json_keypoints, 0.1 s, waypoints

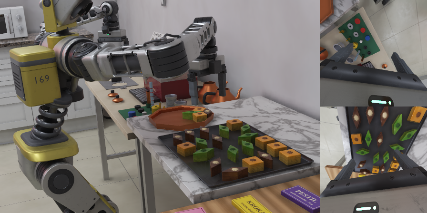R 362 -342 176, 1 -4 -100, 99 17 0, 110. L 339 301 220, 0 0 -100, -59 81 0, 110. Base. Camera -363 -1350 528, 46 84 -29, 86 -50 -7
{"right": {"points": [361.3, -337.6, 296.2, 298.0, -353.5, 176.4, 426.1, -331.3, 176.3]}, "left": {"points": [339.2, 300.7, 340.1, 301.1, 353.0, 219.9, 377.9, 248.1, 220.2]}, "base": [0.0, 0.0, 0.000]}

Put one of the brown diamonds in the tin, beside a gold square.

{"right": {"points": [381.0, -332.4, 269.4, 318.4, -321.4, 148.6, 445.2, -350.1, 150.2]}, "left": {"points": [339.7, 300.9, 340.6, 301.9, 353.8, 220.7, 377.1, 247.8, 220.6]}}
